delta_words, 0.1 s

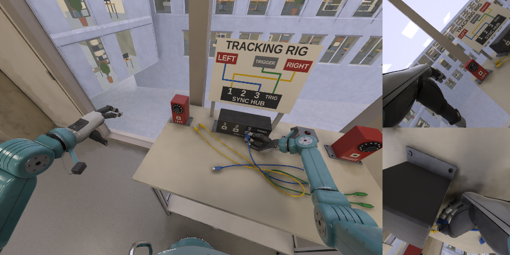R 291 521 440, -79 -9 61, -16 98 -6, 11, tips 15 32 124, 24 56 126, 6 59 125. L -286 353 338, 10 82 56, -32 56 -76, 96, tips 15 12 123, 21 -106 124, 4 -106 125. Base. Head 0 46. Camera 571, 0 72 70, 100 0 0

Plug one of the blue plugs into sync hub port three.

R left 2 near 3 tipaway 1 tipright 1 open 2t500498500i501502500m500501500 L right 0t500500500i500500500m500500500 B500500500
